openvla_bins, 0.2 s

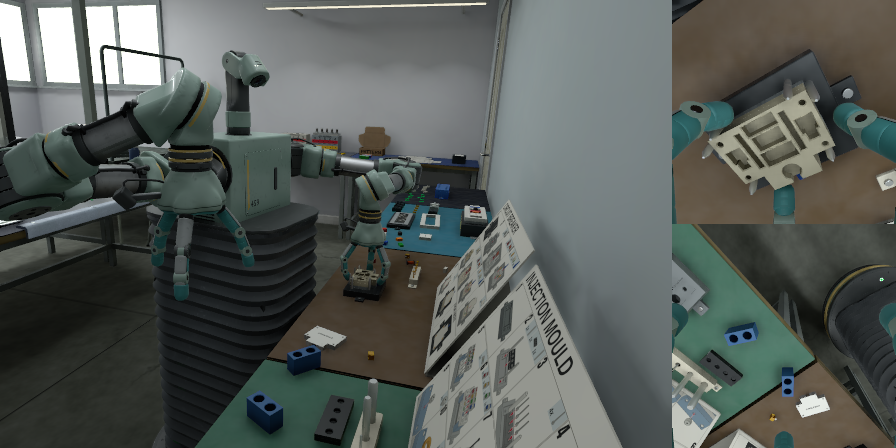R -209 66 655, -3 96 26, -6 -26 96, 142, tips 0 -82 147, 71 41 147, -71 41 147. L 81 136 1177, -4 96 26, 27 -24 93, 82, tips 0 48 146, 43 -24 146, -43 -24 146. Base. Camera 485, 4 -96 -26

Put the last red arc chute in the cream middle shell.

128 128 128 128 128 128 255 128 128 128 128 128 128 128 128 128 128 119 126 128 128 128 147 128 128 128 128 128 128 128 128 128 128 128 128
